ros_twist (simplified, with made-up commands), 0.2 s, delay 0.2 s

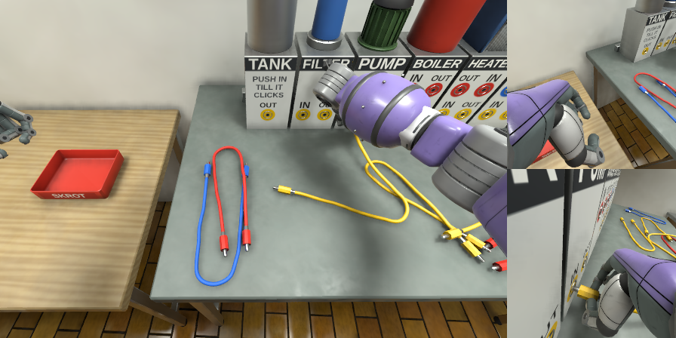R 658 -274 42, 36 -2 -93, -4 -100 0, 3, tips 17 33 107, 19 58 108, 7 45 62, -11 43 55. L 422 406 192, -26 -42 -87, -96 18 20, 16, tips 17 -25 107, 17 -68 108, 7 -44 75, -10 -40 66. Base. Head 0 52. Camera 143 0 500, 62 0 -79, 0 -100 0

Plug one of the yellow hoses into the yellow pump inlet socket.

right_twist: {linear: {x: 0.021, y: 0.008, z: 0.004}, angular: {x: 0.00, y: -0.09, z: 0.05}}
right_gripper: {position: 0.000}
right_thumb: {thumb_x: 0.007, thumb_y: 0.023, thumb_z: -0.023}
right_index: {index_x: 0.009, index_y: -0.016, index_z: -0.023}
right_middle: {middle_x: 0.000, middle_y: 0.000, middle_z: 0.000}
right_ring: {ring_x: 0.000, ring_y: 0.000, ring_z: 0.000}
left_twist: {linear: {x: 0.000, y: 0.000, z: 0.000}, angular: {x: 0.00, y: 0.00, z: 0.00}}
left_gripper: {position: 0.016}
left_thumb: {thumb_x: 0.000, thumb_y: 0.000, thumb_z: 0.000}
left_index: {index_x: 0.000, index_y: 0.000, index_z: 0.000}
left_middle: {middle_x: 0.000, middle_y: 0.000, middle_z: 0.000}
left_ring: {ring_x: 0.000, ring_y: 0.000, ring_z: 0.000}
cmd_vel: {linear: {x: 0.000, y: 0.000}, angular: {z: 0.00}}
head: {pan: 0.00, tilt: 0.00}
